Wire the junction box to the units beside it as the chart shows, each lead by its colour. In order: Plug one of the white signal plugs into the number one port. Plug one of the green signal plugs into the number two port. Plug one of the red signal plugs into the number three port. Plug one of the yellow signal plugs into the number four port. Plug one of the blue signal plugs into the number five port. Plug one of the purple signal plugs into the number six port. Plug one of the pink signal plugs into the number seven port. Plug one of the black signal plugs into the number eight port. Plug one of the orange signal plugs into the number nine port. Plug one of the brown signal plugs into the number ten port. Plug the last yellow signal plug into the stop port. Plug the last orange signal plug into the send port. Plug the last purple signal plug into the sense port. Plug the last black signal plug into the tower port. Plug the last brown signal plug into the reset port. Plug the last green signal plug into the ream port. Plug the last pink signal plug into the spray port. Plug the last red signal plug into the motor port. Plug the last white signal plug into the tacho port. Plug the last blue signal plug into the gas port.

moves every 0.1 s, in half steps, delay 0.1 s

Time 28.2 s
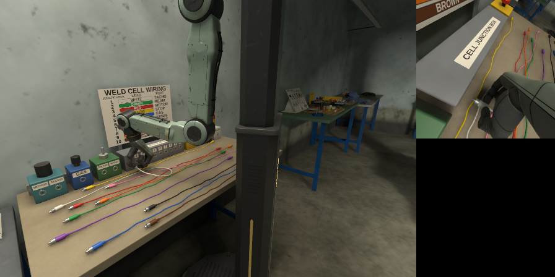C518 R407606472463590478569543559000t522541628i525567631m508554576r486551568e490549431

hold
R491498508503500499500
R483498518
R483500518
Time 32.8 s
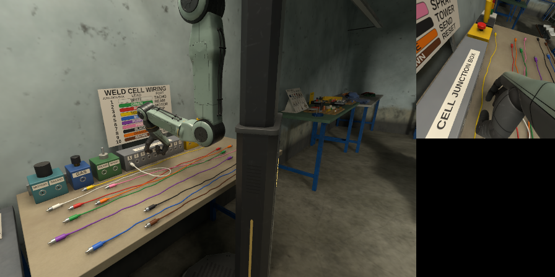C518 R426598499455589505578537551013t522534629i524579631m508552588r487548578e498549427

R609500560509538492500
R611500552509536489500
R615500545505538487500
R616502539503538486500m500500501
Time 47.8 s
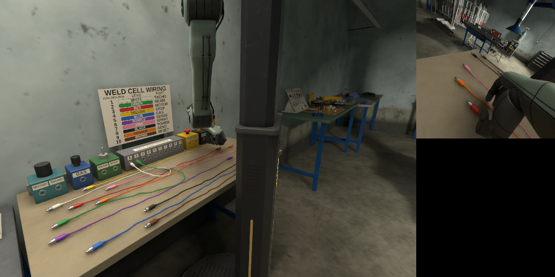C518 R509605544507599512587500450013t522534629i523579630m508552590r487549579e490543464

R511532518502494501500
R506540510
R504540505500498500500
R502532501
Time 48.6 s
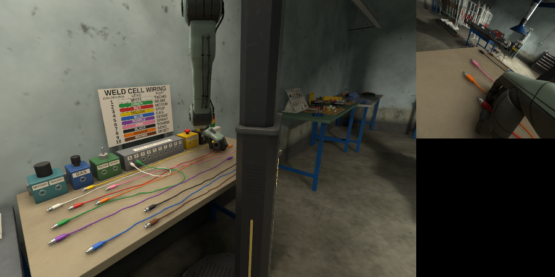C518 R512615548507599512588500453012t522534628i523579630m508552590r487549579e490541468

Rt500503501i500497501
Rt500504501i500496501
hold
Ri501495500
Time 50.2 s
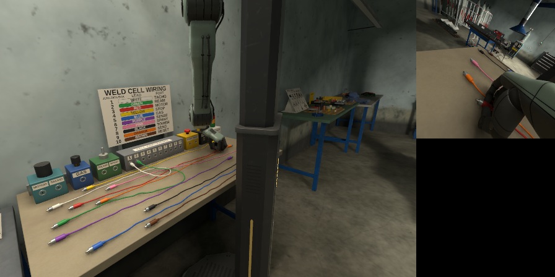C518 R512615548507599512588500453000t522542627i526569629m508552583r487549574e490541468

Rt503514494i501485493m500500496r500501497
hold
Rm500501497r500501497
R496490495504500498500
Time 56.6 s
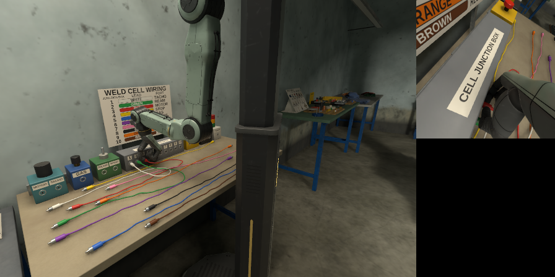C518 R412606491460588477570546555000t521542627i525569630m508553576r487551568e487549435

R499500497t502512495i502488494m500501499r500501500
Rt501504498i501496498m500501500r500501500
R498500499t500499500i499500500m500499500r500499500
Ri499500500m500499501r500499500
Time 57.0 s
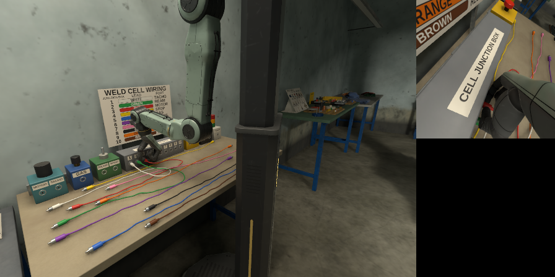C518 R412606491460589476570546555001t520542628i525570631m508554576r486552568e487549435

Rt501499500i500500499
R500496500502500501500t501499500i501500500
R507472499507500504500t500497500i500502500
R509450492514500508500t501493501i499508499m500500504r500499503
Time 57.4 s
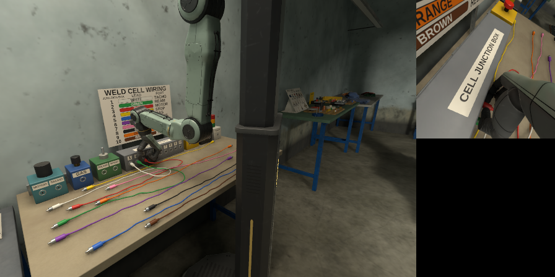C518 R412606491459589477569546555003t521540628i525571631m508553577r487551568e487549435

R481456464516496504500t501495501i499508499m500500507r500499506
R452472436515494497500i499505500m500499508r500499506
R432486425512494491500m500500507r500499507
R422498423511492488500i499499500m500500505r500499506
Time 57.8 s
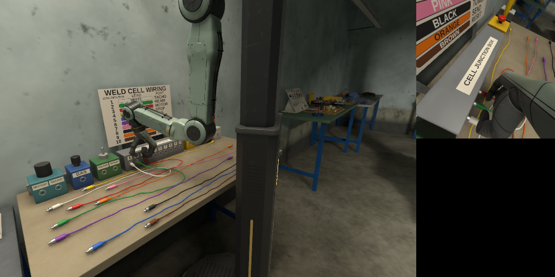C518 R407597482459590487567540563012t522534629i524579630m508552585r487549574e490549432

R417502420510492487500m500500504
R414502412511492485500r500500502
R413500402510490487500
R415502394506492490500
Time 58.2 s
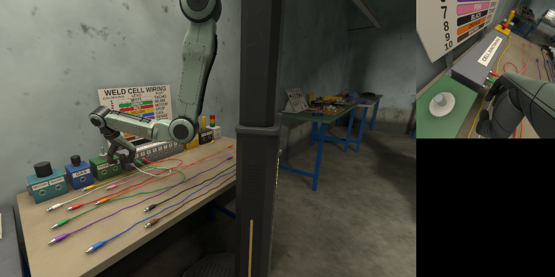C518 R389598463470595494567526570012t522534629i523579630m508552589r487548579e476547432

R422502391503496490500
R429506390
R438512395497498498500
R457522422
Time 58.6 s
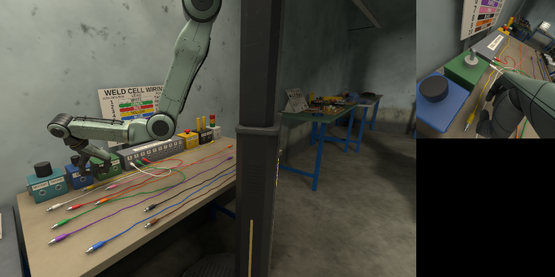C518 R372599439475597496566520572012t522534629i523579630m508552589r487549579e457541425

R475526451
R490518478
hold
R501500503497500501500
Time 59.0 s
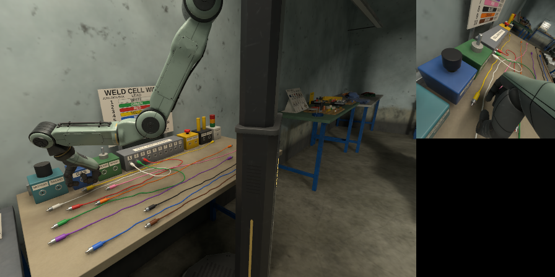C518 R368603429476597495566520572012t522534629i523578630m508552589r487549579e449537421

hold
R495500504
R481502517
R467508530
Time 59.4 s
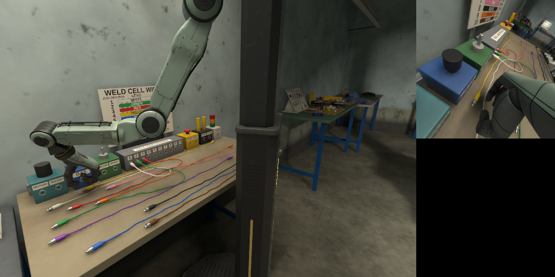C518 R367603430476597495566521572012t522534629i523578630m508552589r487549579e449537421

R462520534
R469532531
R481540517
R495540504
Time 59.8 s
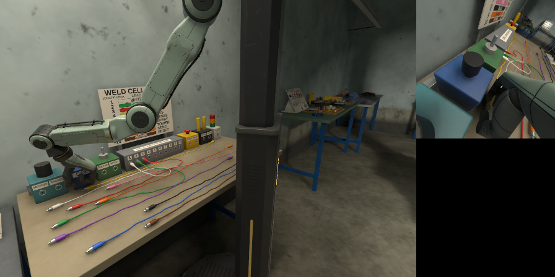C518 R359609437476597494566521572012t522534629i523578630m508552589r487549579e441533423

R508524493
R515506486
R520500481
R524500479
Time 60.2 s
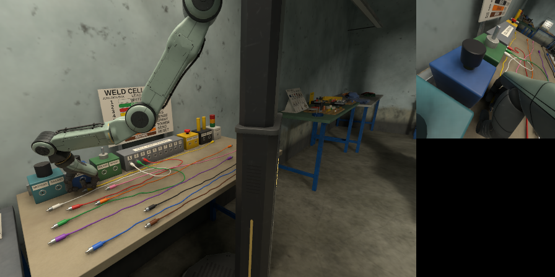C518 R361613435475597494566521572012t522534629i523578630m508552589r487549579e441533422

R526500475498500499500
R523500476
R520502481
R513500485
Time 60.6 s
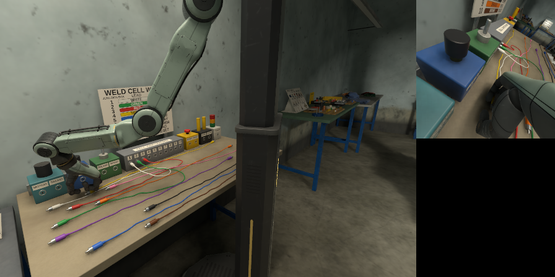C518 R367613430476597494566521572012t522534629i523578630m508552589r487549579e446536421

R509500492
hold
hold
hold
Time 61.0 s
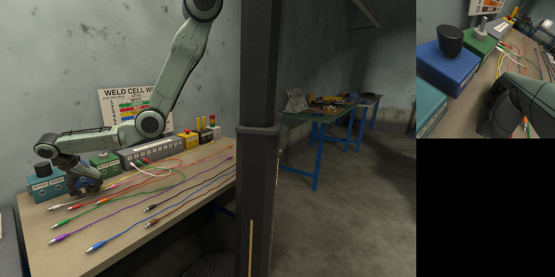C518 R368613428476597494566521572012t522534629i523578630m508552589r487549579e448537421

hold
hold
R497500501
R496500502
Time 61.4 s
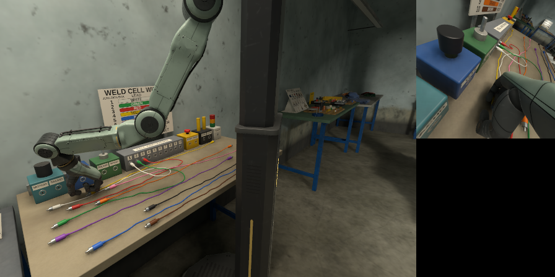C518 R368613429476597494566521572012t522534629i523579630m508552589r487549579e448537421

hold
hold
hold
hold
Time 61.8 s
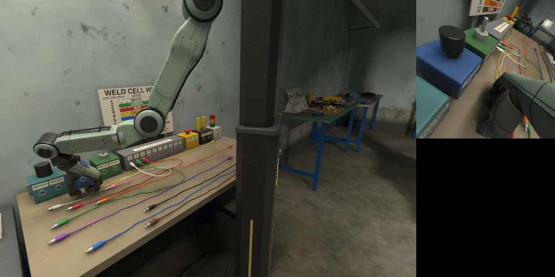C518 R368613429476597494566521572012t522534629i523578630m508552589r487549579e448537421

R509476496506498506500
R517454491511494509500
R522462490512474507500
R521478491510454503500
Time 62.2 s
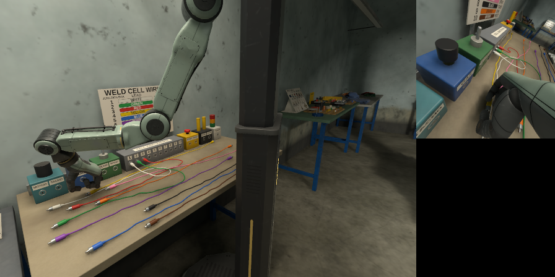C518 R370607428472596497562520576012t522534629i523578630m508552589r487549579e453539420

R519490495509446500500
R517494498509444500500
R517496503508444498500
R518494505507444495500
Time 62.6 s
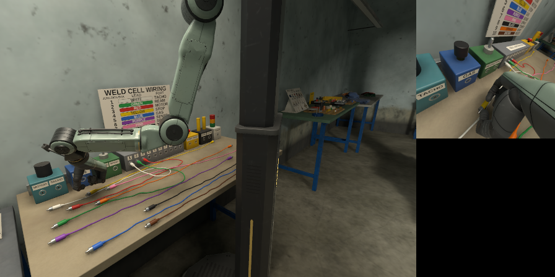C518 R374605427474596493525514596012t522534629i523578630m508552589r487549579e467545421

R515494511507444495500
R512496516507446495500
R505496519509446496500
R503494520508444498500
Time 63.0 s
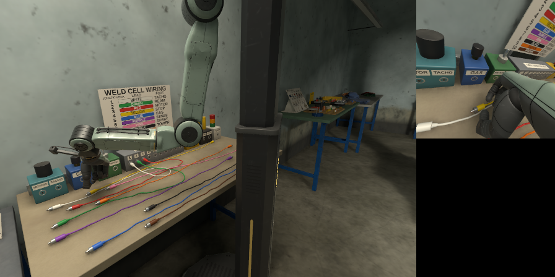C518 R377603430483598489483508598012t522534629i523578630m508552589r487549579e479548425

R503496520510444499500
R502498522509448500500
R503504523507456499500
R504510521507468499500
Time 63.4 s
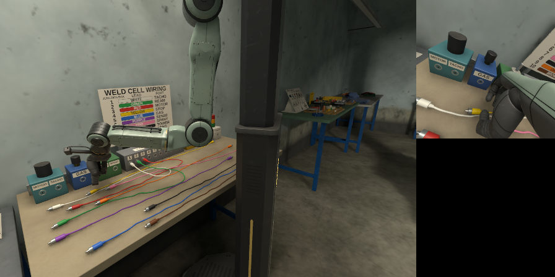C518 R378603434489599490445503584012t522534629i523578630m508552589r487549579e489549428

R502510513504482500500
R500504504
hold
hold
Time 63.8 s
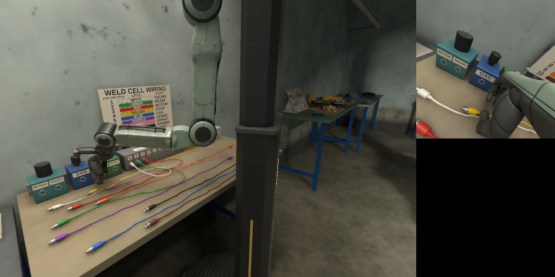C518 R378604437490599491436501577012t522534629i523578630m508552589r487549579e492549428

hold
R493510489499492502500
R487522479499482502500
R488532481500480500500
R491538488500482500500
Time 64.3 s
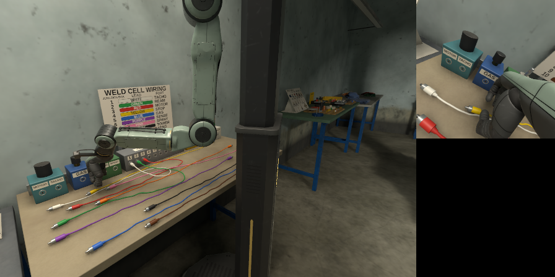C518 R377607434490599490431500572012t522534629i523578630m508552589r487549579e492549428

R497540494
R500534500
R500518500
hold
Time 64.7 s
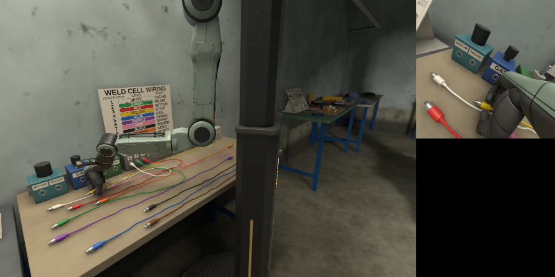C518 R376615432491599490425501566012t522534629i523578630m508552589r487549579e492549428

R500504500
R500504500500500500500t501500501
Ri500500501
Rt500503501i500497501
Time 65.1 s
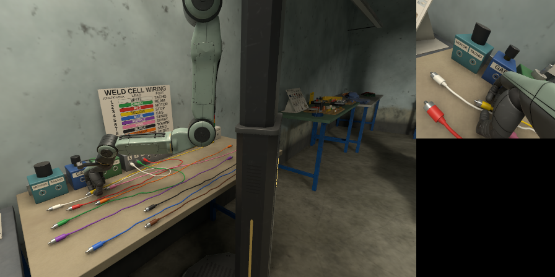C518 R375615432491599489425500566011t522535628i523578630m508552589r487549579e492549428

Rt500504500i500496500
Rt500504500i500495500
Ri500495500
Ri500496500
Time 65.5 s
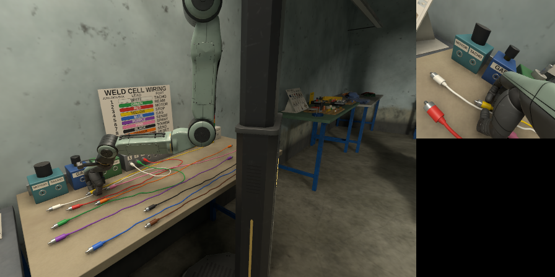C518 R375615432491599489425500566006t522538628i524575630m508552589r487549579e492549428

Rt500501500i500496500
Rt500502500i500500501
Rt500503500i500501500
Rt500504500
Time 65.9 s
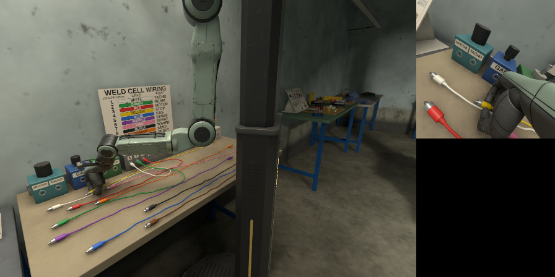C518 R375615432491599489425500566003t522539628i524571630m508552589r487549579e492549428

hold
Rt500504500
Rt501502499i501497499
Rt501508496i501490496m500500497r500500497
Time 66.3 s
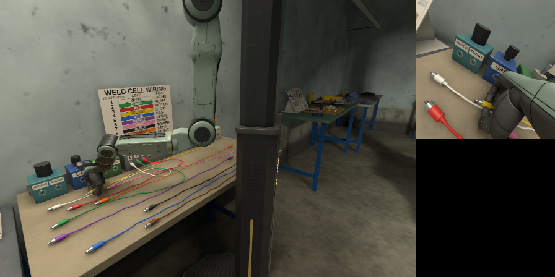C518 R375615432491599489425500566002t522542628i524573630m508552589r487549579e492549428

Rt502514493i503485493m500499496
Rt502516492i503485492r500500496
Rm500500496r500500497
Rm500500496r500500497
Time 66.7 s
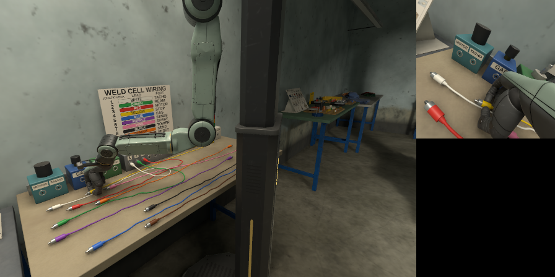C518 R375615432491599489425500566000t522542628i526570629m508551586r487549576e492549428

Ri501487494m500500496r500500497
Rm500500496r500501497
R502488504t502516492m500500496r500501497
R506462506
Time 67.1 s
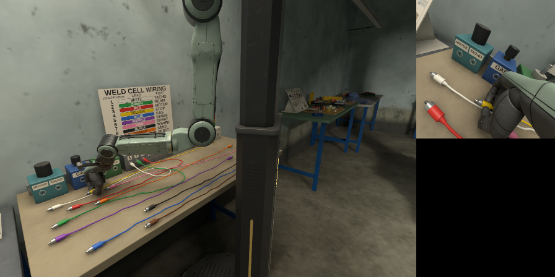C518 R375615432491599489425500566000t522542628i524569629m508552581r487549572e492549428

R516436516499512497500t503517491i503486493m500501497r500501497
R532422532495530493500
R544430544492542491500
R547450547491548488500t502516492m500502499r500501499
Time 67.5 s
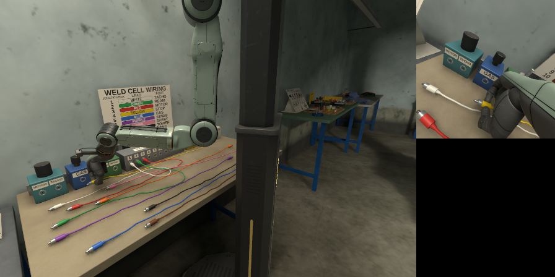C518 R379603436492599489433503574000t522543628i526570629m508552577r487550569e494549428

R548466548491552488500
R549474551490554490500
R553482553487556490500
R553486553486556492500
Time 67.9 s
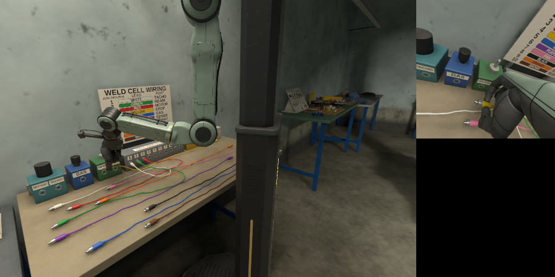C518 R390594447493598483466513593000t521543628i527570630m508554576r487551568e493549429

R554492554488554493500
R554498554488554493500
R554502554486554497500
R552504555485554498500
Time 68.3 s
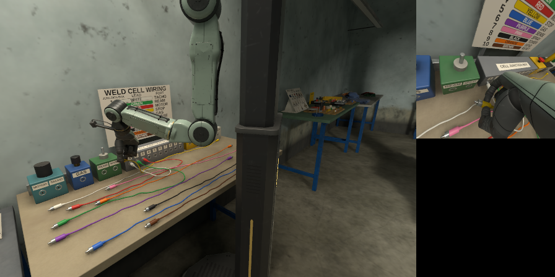C518 R402592458489597476507524597000t521543628i527570630m508554576r487551568e493549429

R553510556487554499500
R552514555488554500500
R550518554487554502500
R547522555486554504500
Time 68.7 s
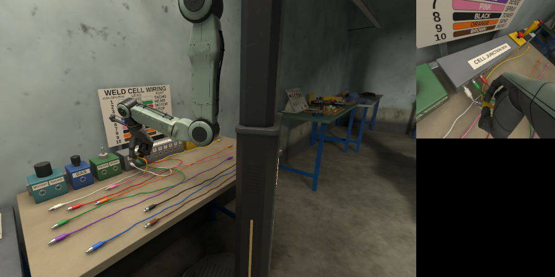C518 R413594471477593472545535582000t521543628i527570630m508554576r487551568e494549429

R546530561490552506500
R546540570493546505500
R534544565495530504500
R513540554499512502500
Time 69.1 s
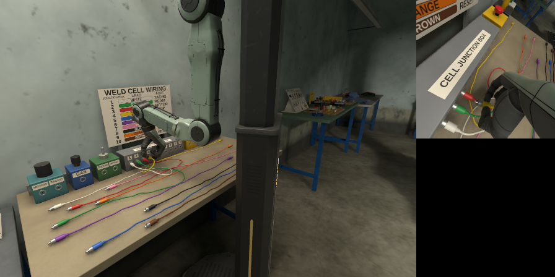C518 R422600484462589475570545556000t521543628i527570630m508554576r487551568e495549430

R500526532501504498500
R499510511
hold
Rt503512495i499489495m500500499r500501499
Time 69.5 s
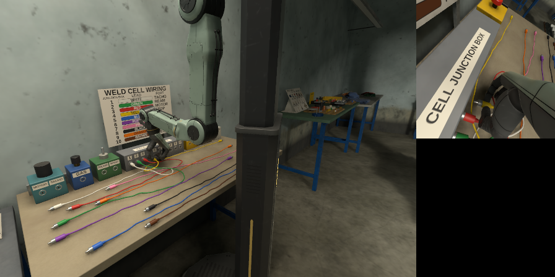C518 R424606492460589476573546550000t521543628i527570630m508554576r487551568e492549432

R500500500t503507497i499493497
R499500502i500494497
Rt501508496i501493497
R499500502
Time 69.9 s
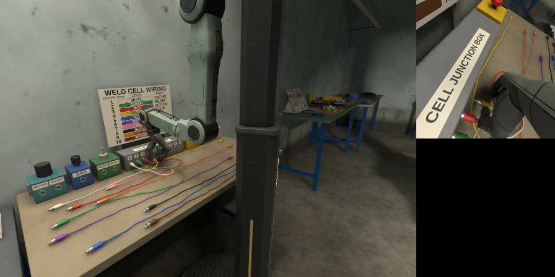C518 R424606492461589477573545551001t523542629i525570630m508554575r487552567e492549432

R499500502502498501500
hold
hold
hold
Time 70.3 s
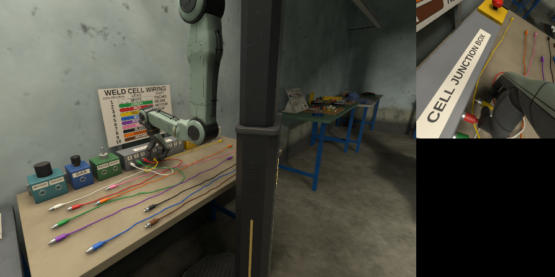C518 R424606493461589477573545552001t522542629i524570631m508554575r487552567e492549432

R497500501
hold
R496498502
R493498508502496501500
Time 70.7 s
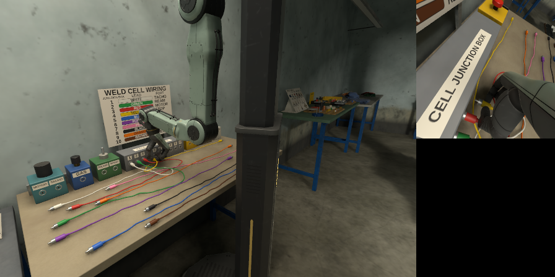C518 R423606493461589477573545552001t522542628i524570631m508554575r487552567e492549432

R489498512501494503500
R488500514
R490500510
R492500507
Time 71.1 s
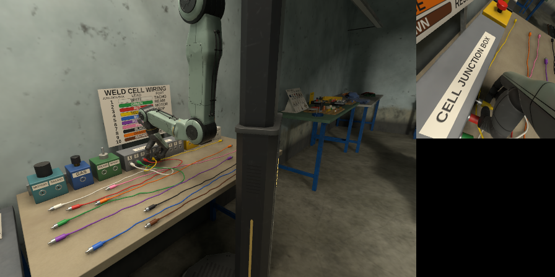C518 R421606495460589477571546554001t522542628i524570631m508554575r487552567e490549433

R493498508
R493498508t501510496i502491496m500500501
R492498507t501511495i502489495
R492498507t502513494i502487493
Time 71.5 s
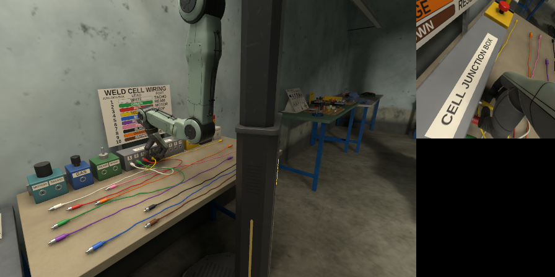C518 R420606496460589476571546554001t522543628i524571631m508554575r487552567e489549434

R491498508t503514493i503486492
Rt503515492i503484491
Rt503516492
hold
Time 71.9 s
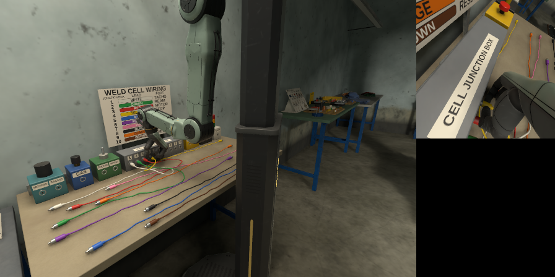C518 R419606497460589476571546553000t521544628i524571631m508554576r487552567e488549435

hold
R490498510
R485498514
R482498515502498501500
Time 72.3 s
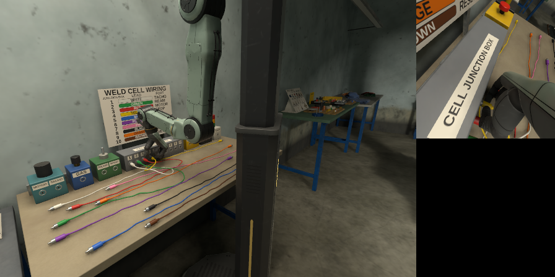C518 R419606497460589476571546553000t521544628i524571631m508554576r487552567e488549435

R481498517
R484498512
hold
hold
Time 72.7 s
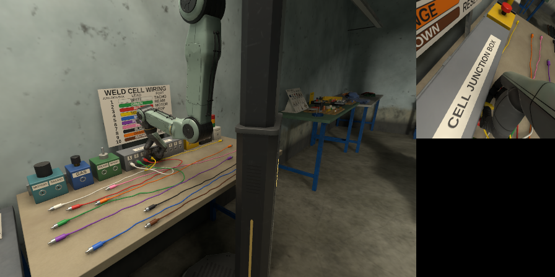C518 R418606498460589477571546554000t519544628i524571631m508554576r487552567e487548436

R493496505
R497496501
R501496498
R503498495
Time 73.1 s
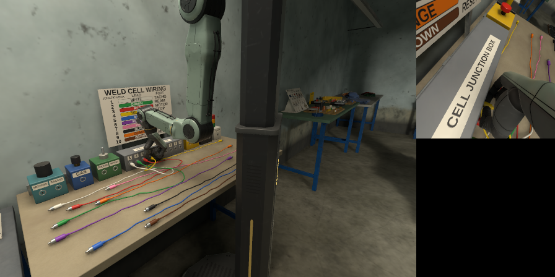C518 R418606498460589477571546554000t520544628i524571631m508554576r487552567e488549436

hold
hold
R501498498t502512494i502487494
R498498499t501504498i501495498
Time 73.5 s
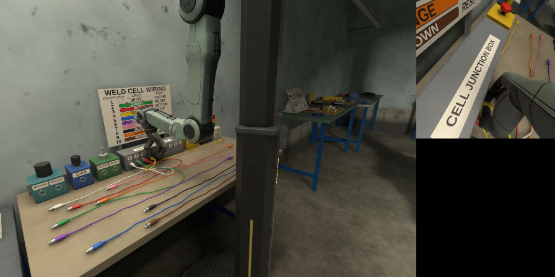C518 R419606497460589477570546554000t521544628i524571631m508554576r487552567e488549435

R497498501t500499500i501500500
Ri500500499
Rt500499500i500500499
R501498503i499500499
R519484506t500497500i500502500
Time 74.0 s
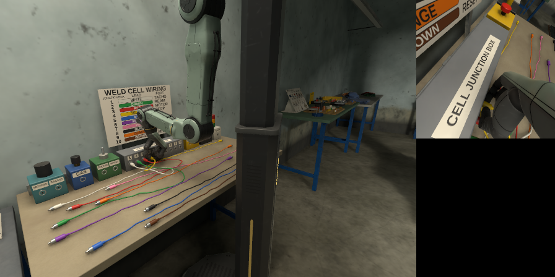C518 R418606497460589477570546554002t521542629i524573631m508554576r487552567e488549435

R545468514501504498500t501492500i500506499m500499504r500498504
R580468520502512497500m500498508r500498506
R607474526506520494500i499503500m500498509r500499506
R622484528507530492500t501499500m500499508r500499507
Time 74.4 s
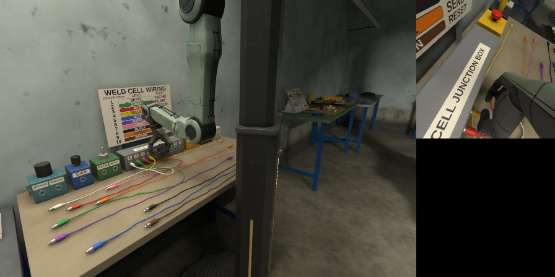C518 R428600501460589479573545552011t521536629i524578630m508553580r487550570e491549433

R626492526507538488500m500500505r500499506
R624496520508540486500m499501503r500498505
R625498516506540485500m499501502r500499503
R627500512506542485500
